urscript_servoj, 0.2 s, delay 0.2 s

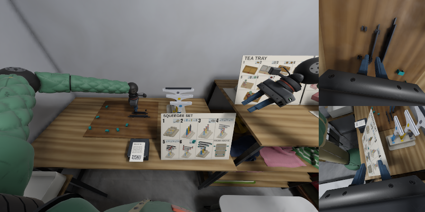R joints 110 86 -103 128 -54 72 123, 532 -350 376, -5 62 -79, 100 9 0, 36. L joints 91 48 -115 101 86 -66 -32, 764 272 64, 0 0 -100, -100 -7 0, 19. Torso joints 694. Base. Camera 144 7 699, 73 8 -68, 11 -99 0
servoj([1.9195, 1.5094, -1.7958, 2.2388, -0.9384, 1.2582, 2.1488]) # right
rq_move(172) # right
servoj([1.5955, 0.8376, -2.0000, 1.7694, 1.4985, -1.1592, -0.5525]) # left
rq_move(212) # left
set_torso([0.694])
set_base([0.000, 0.000, 0.0000])

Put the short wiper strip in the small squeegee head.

servoj([1.5758, 0.8313, -2.0009, 1.7560, 1.4867, -1.1454, -0.5537]) # left
